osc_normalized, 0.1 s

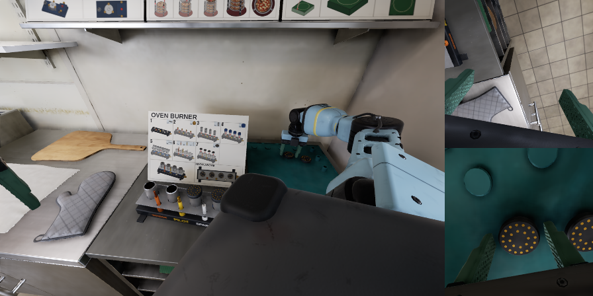R 212 -797 31, 0 0 -100, -94 -35 0, 63. L 431 31 339, 0 0 -100, 0 100 0, 110. Base. Head -55 36. Camera 119 -72 538, 46 -66 -59, -82 -57 0

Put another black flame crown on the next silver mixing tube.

[0.001, 0.000, -0.005, 0.000, 0.000, 0.000, -0.14, 0.000, 0.000, 0.000, 0.000, 0.000, 0.000, -1.00, 0.000, 0.000, 0.000, 0.000, 0.000]
